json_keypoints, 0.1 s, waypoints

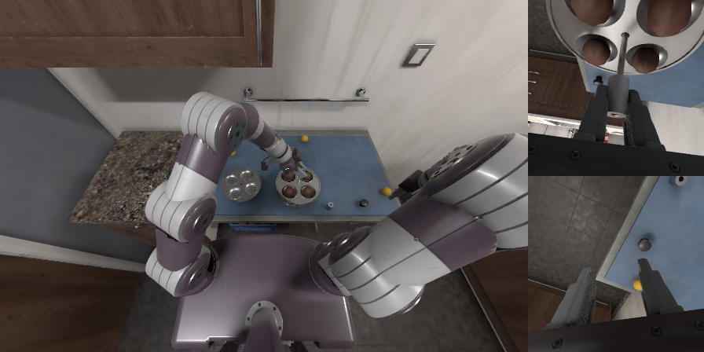R 242 -441 1133, 5 -7 -100, 81 59 0, 50. L 401 -152 1071, -4 -64 -77, 100 -6 -1, 23. Base. Head 0 57. Camera 11 -2 1650, 54 0 -84, 0 -100 0
{"right": {"points": [235.8, -432.4, 1252.2, 213.9, -461.7, 1132.7, 270.2, -420.4, 1132.7]}, "left": {"points": [406.6, -75.1, 1162.6, 422.5, -153.2, 1070.4, 380.0, -150.8, 1070.9]}, "base": [0.0, 0.0, 0.000], "head": [0.002, 1.002]}

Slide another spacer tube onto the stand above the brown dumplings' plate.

{"right": {"points": [236.3, -432.6, 1251.9, 214.4, -462.0, 1132.4, 270.7, -420.7, 1132.4]}, "left": {"points": [406.7, -74.8, 1145.4, 411.3, -151.9, 1053.0, 391.2, -150.8, 1053.3]}, "base": [-0.2, 0.4, 0.000], "head": [0.005, 1.002]}
